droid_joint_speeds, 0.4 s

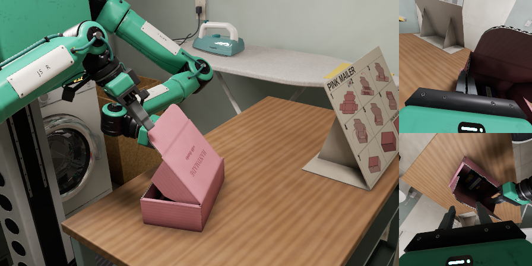R joints 73 46 -73 134 64 -84 28, 485 -112 254, 39 26 -88, -79 59 -17, 50. L joints 49 22 -99 120 -30 -115 101, 492 64 123, 94 24 -24, 27 -96 7, 2. Torso joints 683. Base. Camera 987 -801 633, -42 79 -44, 89 45 -5

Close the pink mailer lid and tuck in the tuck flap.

[0.21, -0.24, -0.03, -0.34, 0.47, -0.20, -0.69, 0.54, 0.00, 0.00, 0.00, 0.00, 0.00, 0.00, 0.00, 1.00, 0.000, 0.000, 0.000, 0.000]
